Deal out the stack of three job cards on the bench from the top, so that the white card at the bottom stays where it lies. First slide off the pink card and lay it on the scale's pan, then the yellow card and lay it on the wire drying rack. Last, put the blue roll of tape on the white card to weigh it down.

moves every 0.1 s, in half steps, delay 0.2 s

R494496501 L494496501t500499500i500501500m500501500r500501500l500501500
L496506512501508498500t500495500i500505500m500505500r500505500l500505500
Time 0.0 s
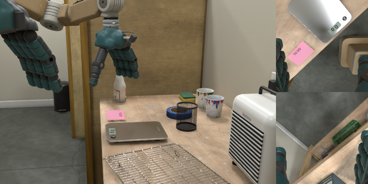C516 R429544402500600500561501579156t500404681i543593684m514593684r486593684l457593684e352506417 L474566530500600500439500421156t500597680i543407683m514407683r486407683l457407683e408512579

L495524529501524496500t500495500i500505500m500505500r500505500l500505500
L495536542502532494500t500495500i500505500m500505500r500505500l500505500
L494538546502534494500t500496500i500505500m500505500r500505500l500505500
L495536545502534494500t500496500i500505500m500505500r500505500l500505500
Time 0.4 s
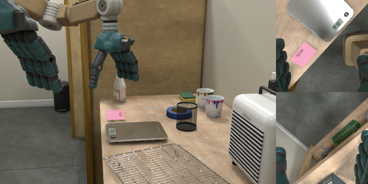C516 R429544402499600500561501579156t500404681i543593684m514593684r486593684l457593684e352506417 L474570534502600501430502428155t500592681i543411684m514411684r486411684l457411684e406512581

R494498498 L495536542503534492500t500496500i500504500m500504500r500504500l500504500
L495536542503532492500t500496500i500504500m500504500r500504500l500504500
L494536543502532494500t500496500i500504500m500504500r500504500l500504500
L494536543504534495500i500504500m500504500r500504500l500504500
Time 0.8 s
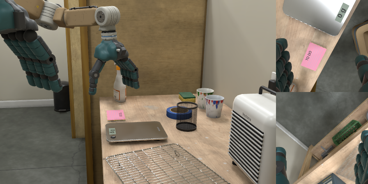C516 R429544402499600500561501579156t500404681i543593684m514593684r486593684l457593684e352506417 L474579544507600502414507450144t500587681i543417684m514417684r486417684l457417684e400512588

L495536545503534492500t500496500i500504500m500504500r500504500l500504500
L496536543503532492500t500492500i500504500m500504500r500504500l500504500
L494536543502532494500t500497500i500504500m500504500r500504500l500504500
L494526531501524496500t500497499i500504499m500504499r500504499l500504499
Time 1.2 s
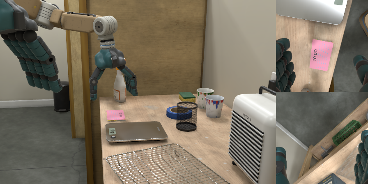C516 R429544402499600500561501579156t500404681i543593684m514593684r486593684l457593684e352506417 L474588553511599502404511474134t500583681i543422684m514422684r486422684l457422684e395512593

L496508515502510497500t500498499i500503500m500503500r500503500l500503500
Lt500497499
Lt500499500i500501500m500501500r500501500l500501500
Lt500495501i500503500m500503500r500503500l500503500
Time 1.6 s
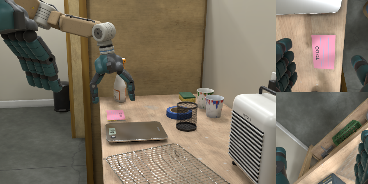C516 R429544403499600500561501579156t500404681i543593684m514593684r486593684l457593684e352506417 L474593559514599502402514488125t500578681i543427684m514427684r486427684l457427684e391512596

Lt500499500i500501500m500501500r500501500l500501500
Lt500495500i500501500m500501500r500501500l500501500
L493492502t500500499i500499500m500499500r500499500l500499500
hold
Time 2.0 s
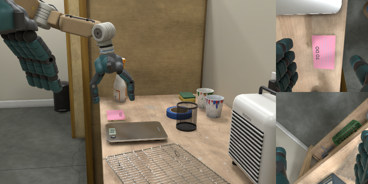C516 R429544402499600500561501579156t500404681i543593684m514593684r486593684l457593684e352506417 L474593559514599502402514488121t500576681i543428684m514428684r486428684l457428684e391512595

L494492501
Li500499500m500499500r500499500l500499500
Lt500501500
Lt500499500i500500499m500500499r500500499l500500499
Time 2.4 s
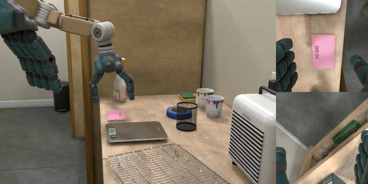C516 R429544402499600500561501579156t500404681i543593684m514593684r486593684l457593684e352506417 L473593559514599502402514488121t500575680i543428684m514428684r486428684l457428684e391511596

L489516504500500490500t500498501i500501500m500501500r500501500l500501500
L481548508503498474500t500492501i500503500m500503500r500503500l500503500
L473566512504498462500t500495500i500505500m500505500r500505500l500505500
L471570510504500460500t500496500i500505500m500505500r500505500l500505500
R494496501 L473570509504500460500t500498500i500502500m500502500r500502500l500502500
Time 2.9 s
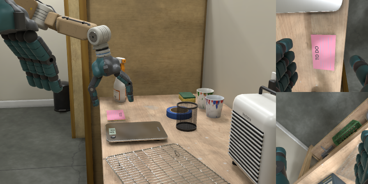C516 R429544402499600500561501579156t500404681i543593684m514593684r486593684l457593684e352506417 L472598560522597503403522488119t500574681i543428683m514428683r486428683l457428683e386514598

L475572509505498461500t500490501i500505501m500505501r500505501l500505501
L479558507502498471500t500498500i500502500m500502500r500502500l500502500
L487536500501500486500t500493500i500504500m500504500r500504500l500504500
L497514498t500503500i500499500m500499500r500499500l500499500
